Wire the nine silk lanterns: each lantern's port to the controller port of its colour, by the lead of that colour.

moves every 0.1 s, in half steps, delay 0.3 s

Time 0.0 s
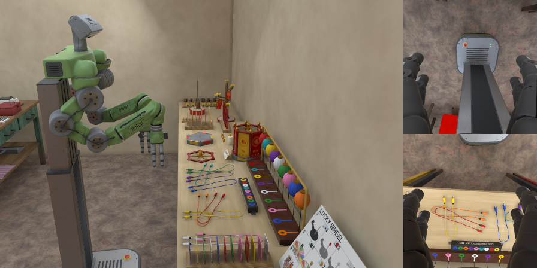C520 R446680671500600500486500599126t518426647i518574647m482574647r482426647e379645644 L423683722500600500514500401126t518574647i518426647m482426647r482574647e354645744

R498500501 L498500501
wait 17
R500500500500498500500 L500498500500498500500t500499500i500501500m500501500r500499500
R501504502500488500500t500506500i500494500m500494500r500506500 L511496509499490498500t500494500i500506500m500506500r500494500
R503510503500476500500t500512500i500489500m500489500r500511500 L528494520498478494500t500488500i500512500m500512500r500488500
R504514505500458500500t500511500i500489500m500489500r500511500 L546490537497464491500t500489500i500511500m500511500r500489500
R504512507500444500500t500509499i500490499m500490499r500510499 L561482549497454491500t500491500i500511500m500511500r500489500
R505512509500430500500t500506500i500489500m500489500r500511500e507504502 L576476561499448490500t500494500i500511500m500511500r500489500
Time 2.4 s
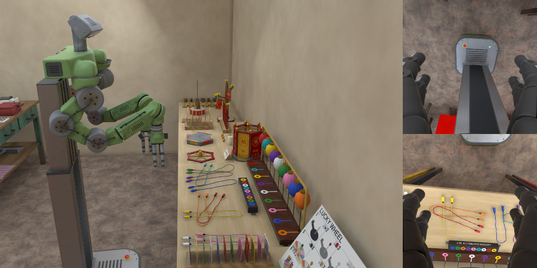C520 R446680671500600500480500598124t518430647i518570647m482570647r482430647e380645644 L425682723501600499519499402123t518570647i518430647m482430647r482570647e355646744

R508512510500422500500t500505500i500489500m500489500r500511500e510510503 L585470568498446488500t500495500i500511500m500511500r500489500e536502494
R508514512502418499500t500505500i500488500m500488500r500512500e510508503 L586466572497448486500t500495500i500511500m500511500r500489500
R506512513504418499500t500507500i500489498m500489498r500511498e507504502 L586462572498452488500t500493500i500511497m500511497r500489497
R506512513504418499500t500508500i500489493m500489493r500511493 L586462572500454487500t500492500i500511493m500511493r500489493
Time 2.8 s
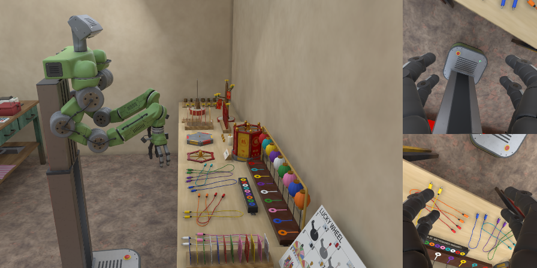C520 R448684673499600500439500579097t518442647i518555647m482555647r482445647e381646645 L440679734508600499551495414096t518558647i518445647m482445647r482555647e363647741

R506512513502418499500t500508500i500488487m500488487r500512487 L583460571499458485500t500492500i500512487m500512487r500488487
R506514513502418499500t500509497i500488486m500488486r500512486e510506503 L582456573499460485500t500491497i500512487m500512487r500488487e542496511
R506514513504418499500t500509494i500489491m500489491r500511491 L580454572497460486500t500491493i500511491m500511491r500489491
R506512513505418496500t500509490i500490496m500490496r500510496 L575450565497462486500t500491490i500510496m500510496r500490496
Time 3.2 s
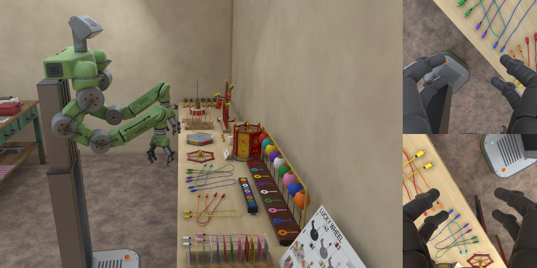C520 R450686676499600502404499530073t518451647i518540642m482540642r482460642e382647646 L459671750517599501577488438072t518549647i518460642m482460642r482540642e378645742

R506514513505418496500t500511487i500492499m500492499r500508499 L566448556497468486500t500489487i500508499m500508499r500492499
R506514513505418496500t500511490 L545448539498476488500t500490490
R506514513503418497500t500508495 L525452523499484492500t500492495
R506514513504416494500t500506498 L510468509t500494499
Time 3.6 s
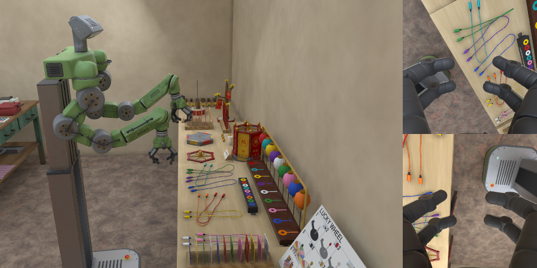C520 R452690679499600503405500469047t518463638i518526631m482526631r482474631e384647646 L475661766525597505590479462046t518537638i518474631m482474631r482526631e393640748

R506516511504418494500t500500501i500498499m500498499r500502499 Lt500495500
R508518510504418494500t500501499i500494498m500494498r500506498 Lt500500499i500501499m500501499r500499499
R508518510504420492500t500503500i500499500m500499500r500501500 Lt500497500i500500499m500500499r500500499
R505518509504430492500t500505498i500497499m500497499r500503499 Lr500500499
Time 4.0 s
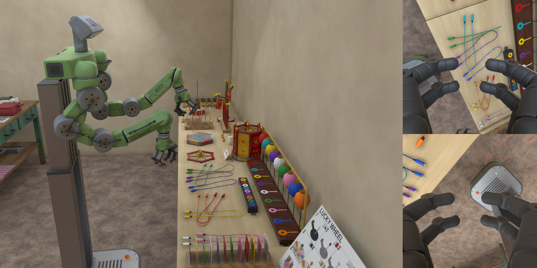C520 R453693682499600506441504419033t518474631i518523631m482523631r482477631e385646647 L481653771528596507592475472032t518526631i518478631m482478631r482522631e400636751

R503518508504444494500t500503500i500503501m500503501r500497501 Lt500497500r500500501
R501520504503464497500 Li500500501m500500501r500500501
R500522500501482497500
R500514500
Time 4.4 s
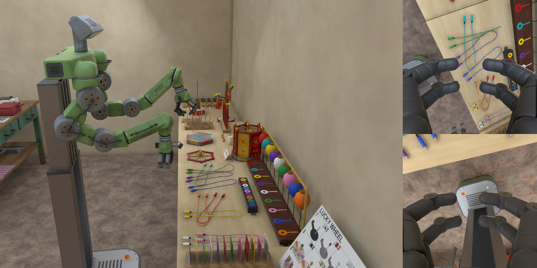C520 R455697684499600507487507401027t518476630i518520630m482520630r482480630e386646647 L481653770528596507592475471029t518523631i518478630m482478630r482522630e400636751

R498504501502498499500
hold
hold
hold
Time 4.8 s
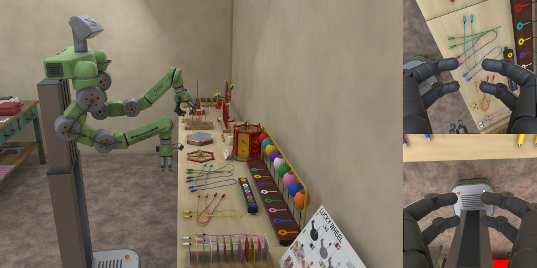C520 R456701685500600508505508400028t518477631i518522630m482522630r482478630e386647647 L481653770529596507592475471028t518522631i518478631m482478631r482522631e400636751

hold
R497498499 L497498499
R497498497
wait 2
L497498499
hold
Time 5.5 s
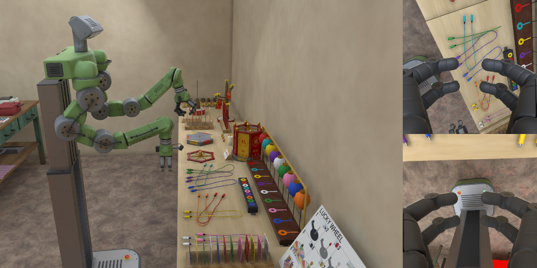C520 R455701684499600509505509401029t518477631i518522630m482522630r482478630e386647647 L481653770529596507592475471028t518522631i518478631m482478631r482522631e400636751

B503498504
B511492515
B522485532
B533478548
R509504495 B542472559
B547468566
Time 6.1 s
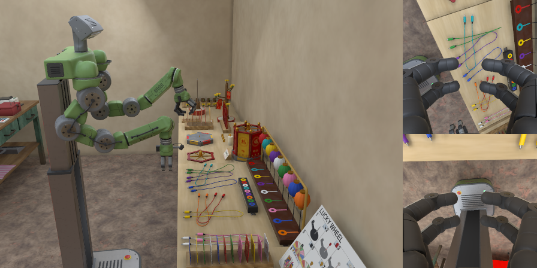C520 R456701686500600509507509401029t518477631i518522630m482522630r482478630e388647647 L480653772529596507593474473028t518522631i518478631m482478631r482522631e401636750

B549468569
B548469568
B543472561
B535477551
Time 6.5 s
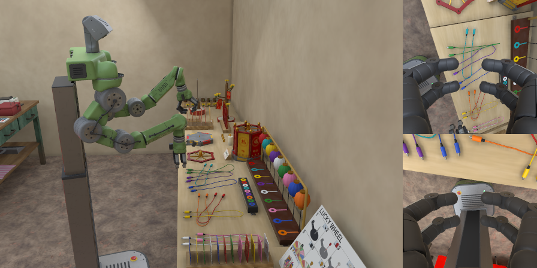C520 R475701694498600509523509403029t518477631i518522630m482522630r482478630e413647645 L484653784527596512596474488028t518522631i518478631m482478631r482522631e409636750

R490496501499500498500 B525484537
B513491520
hold
hold
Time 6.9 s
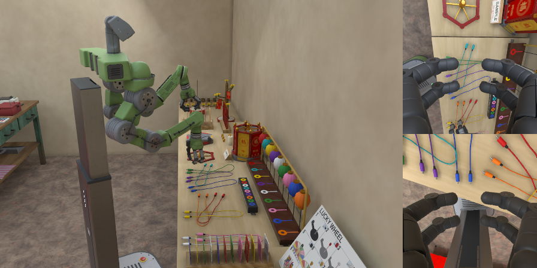C520 R492701707496600508539509408029t518477631i518522630m482522630r482478630e441647649 L486654796524596516597475505028t518522631i518478631m482478631r482522631e417636751

hold
hold
hold
L506502500
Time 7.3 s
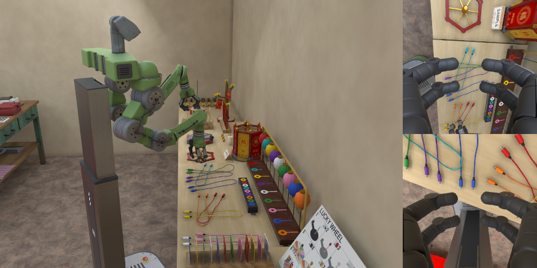C520 R495701712496600508544509411029t518477631i518522630m482522630r482478630e445647650 L485653801524596518596475510028t518522631i518478631m482478631r482522631e418636751

hold
hold
hold
hold
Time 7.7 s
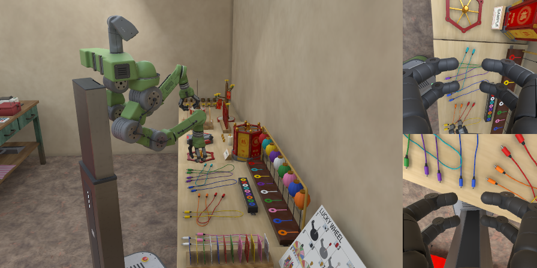C520 R495701712496600508544509410029t518477631i518522630m482522630r482478630e445647650 L485653801523596517596475510028t518522631i518478631m482478631r482522631e419636751

R497502499 L497502499
R500512500e503512501 L502512499e503512501
R502526499e503526501 L502524499e503526501
R499536498e501538502 L499536498e500538500
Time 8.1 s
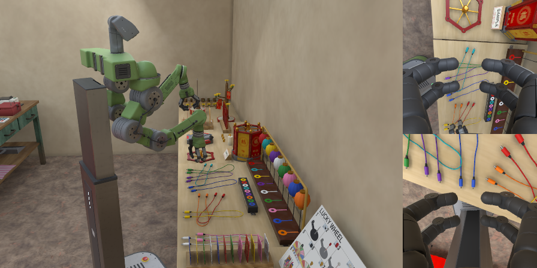C520 R495701712496600508544509411029t518477631i518522630m482522630r482478630e445647650 L484653801524596518596474510028t518522631i518478631m482478631r482522631e419636751

R499546498e500544500 L497546499e500546500
R497552499e500548500 L497552497e500550500
R497550499e501548502 L497550497e500550500
R497546499e501546502 L499546498e500548500
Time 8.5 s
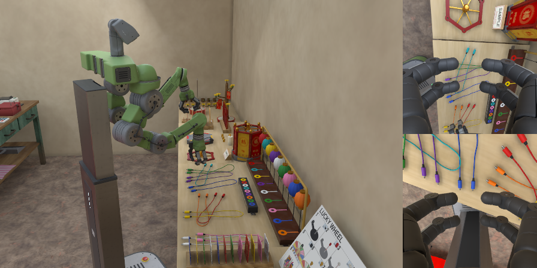C520 R495706712496600508544509411029t518477631i518522630m482522630r482478630e445652650 L485658801523596517596475510028t518522631i518478631m482478631r482522631e419641751

R499542498e501546502 L499542498e503544501
R499544498e501546502 L499544498e501546502
R500542500e501544502 L497542499e501544502
R497544499e501544502 L497542499e500544500
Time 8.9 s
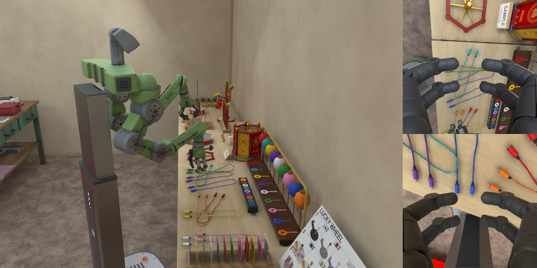C520 R495717712496600508544509411029t518477631i518522630m482522630r482478630e445662650 L485669801524596518596475510028t518522631i518478631m482478631r482522631e418652751

R497542499e501544502 L497542499e500542500
R497540499e501544502 L499540498e503542501
R499540498e501542502 L499540498e503542501
R499540498e501542502 L499540498e503542501
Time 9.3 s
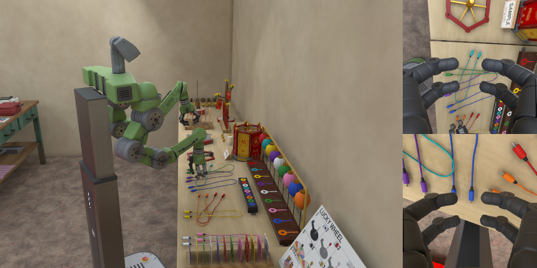C520 R495727712496600508544509411029t518477631i518522630m482522630r482478630e445672650 L485679801524596518596475510028t518522631i518478631m482478631r482522631e418661751

R499534498e501538502 L497532499e503536501
R499520498e503530501 L497520499e503526501
R497506499
hold
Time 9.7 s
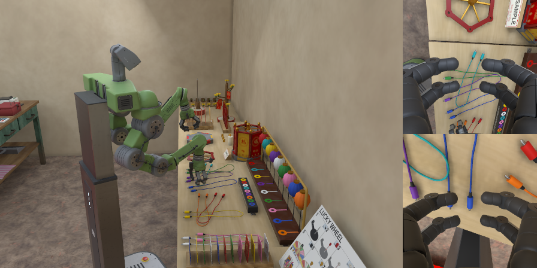C520 R495736712496600508544509411029t518477631i518522630m482522630r482478630e445681650 L485688801523596518596475510028t518522631i518478631m482478631r482522631e419670751

hold
hold
hold
R501524502497508499500
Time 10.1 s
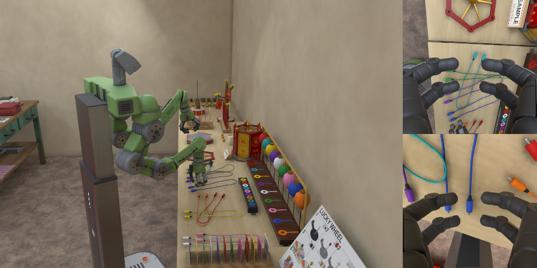C520 R495738712496600508544509411029t518477631i518522630m482522630r482478630e445685650 L485691801524596518596474510028t518522631i518478631m482478631r482522631e419674751

R502546506496514499500e507532508 Le500498500
R499548504
R500532500
R499516498
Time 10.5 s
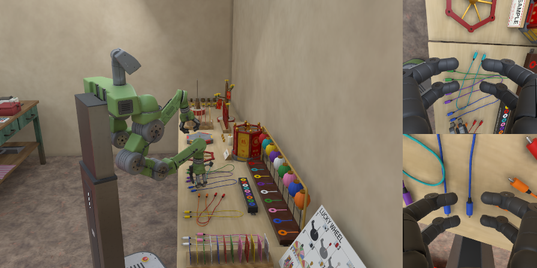C520 R495742712497600507540507409029t518477631i518522630m482522630r482478630e446686650 L485691801524596518596475510028t518522631i518478631m482478631r482522631e419674751

hold
hold
hold
hold
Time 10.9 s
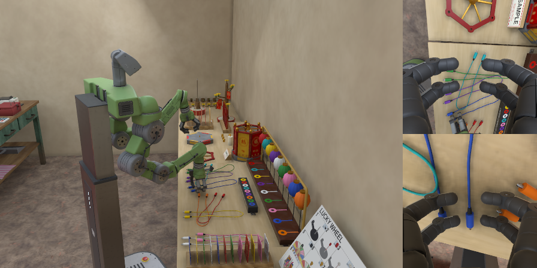C520 R495748713497600506538507408029t518477631i518522630m482522630r482478630e446690651 L485691801524596518596475510028t518522631i518478631m482478631r482522631e419673751

R499502498
R497506499
R497506499
R499506498
R499506498500502500500
R499506498
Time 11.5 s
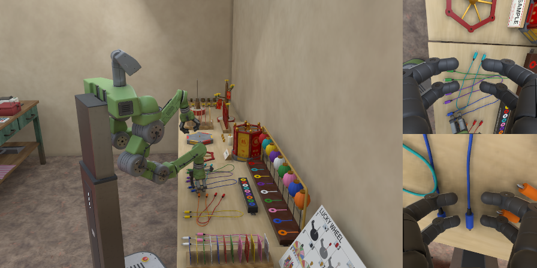C520 R495749712497600506538507408029t518477631i518522630m482522630r482478630e446691651 L485691801523596518596475510028t518522631i518478631m482478631r482522631e419673751

R500506500
R500508500
R497508499
R497512499
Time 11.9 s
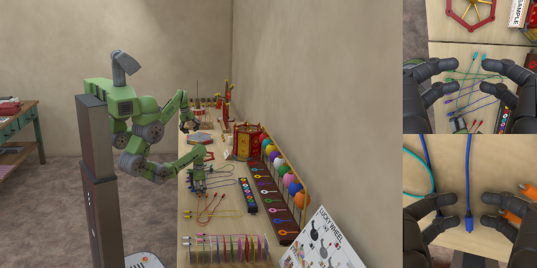C520 R495750712497600506537507408029t518477631i518522630m482522630r482478630e446691651 L485691801524596518596475510028t518522631i518478631m482478631r482522631e419673751

R499514498
R499500498500500500500
R499498498497500499500r500499502
hold
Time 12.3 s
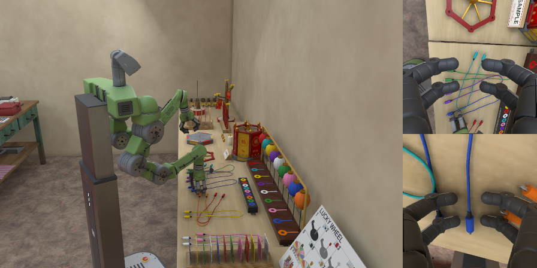C520 R495750713497600507538508408029t518477631i518522630m482522630r482478630e446692651 L485691801524596518596475510028t518522631i518478631m482478631r482522631e419673751

hold
hold
hold
hold
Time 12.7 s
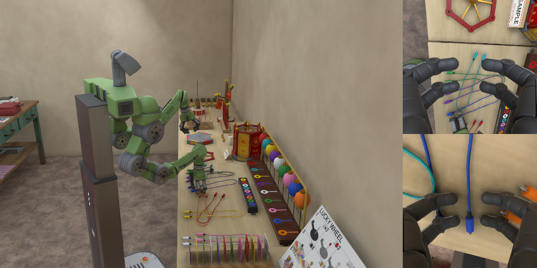C520 R496750713497600507538507408029t518477631i518522630m482522630r482478631e446691651 L485691801523596517596475510028t518522631i518478631m482478631r482522631e419673751

hold
hold
Rr500500499
Rt500504500i500497500m500497500r500504500
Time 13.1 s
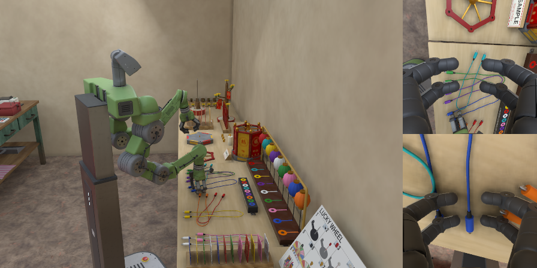C520 R495750713497600507538507408029t518477631i518522630m482522630r482478631e446691651 L485691801524596518596475510028t518522631i518478631m482478631r482522631e419673751

Rt500505500i500495500m500495500r500505500
Rt500505500i500495500m500495500r500505500
Rt500503500i500495500m500495500r500505500
Rt500502500i500495500m500495500r500505500
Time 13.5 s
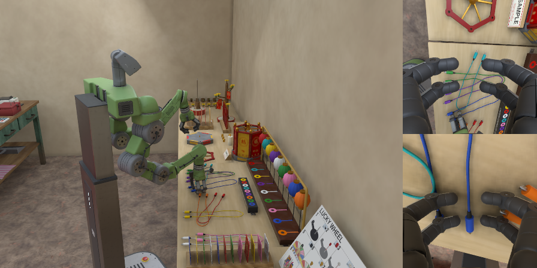C520 R495750713497600506538507408027t518478631i518522630m482522630r482479631e446691651 L485691801524596518596475510028t518522631i518478631m482478631r482522631e419673751

Rt500503500i500495500m500495500r500504500
Rt500503500i500495500m500495500r500504500
Rt500504500i500495500m500495500r500504500
R497500499t500504500i500495500m500501500r500499500
